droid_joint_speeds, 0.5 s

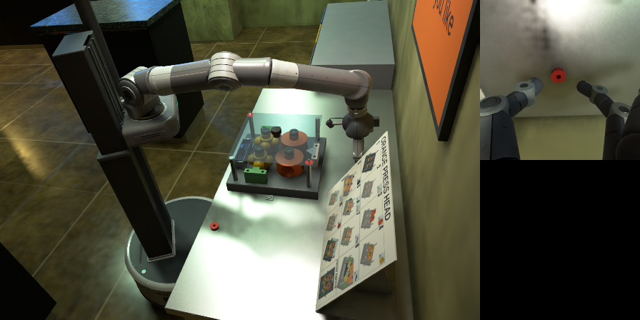R joints 39 72 41 43 -62 79 -96, 776 -328 52, 13 -1 -99, 47 88 5, 53, tips 0 -39 176, 30 123 158, 0 37 178, -30 123 159. Torso joints 729. Base. Camera 294 -1213 863, 5 77 -63, 97 -18 -14

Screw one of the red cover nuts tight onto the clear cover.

[0.02, 0.08, 0.06, 0.01, -0.09, -0.07, 0.17, 0.77, 0.000, 0.011, 0.000, 0.000, 0.000, 0.000, 0.000, -0.012, 0.000, 0.000, 0.000, 0.000, 0.001, 0.000, 0.000, 0.000]
